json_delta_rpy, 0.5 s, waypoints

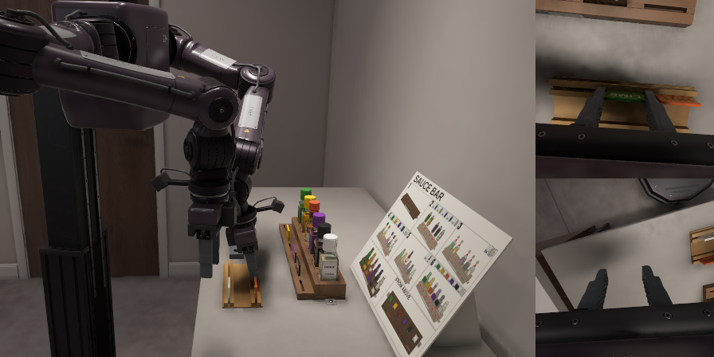R 336 -374 1056, 0 0 -100, 1 100 0, 44. L 381 -98 910, 21 4 -98, 17 -99 0, 49. Base. Camera 502 -1122 1432, -9 96 -27, 99 10 3

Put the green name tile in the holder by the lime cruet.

{"right": {"position": {"x": 0.2, "y": 18.1, "z": 6.0}, "rotation": {"roll": 0.0, "pitch": 1.1, "yaw": 19.0}, "grip": 0.53}, "left": {"position": {"x": -6.9, "y": 19.4, "z": 30.0}, "rotation": {"roll": 0.1, "pitch": 0.2, "yaw": 0.0}, "grip": 0.35}, "base": {"forward": 0.6, "left": -0.2, "turn_left": 0.0}}
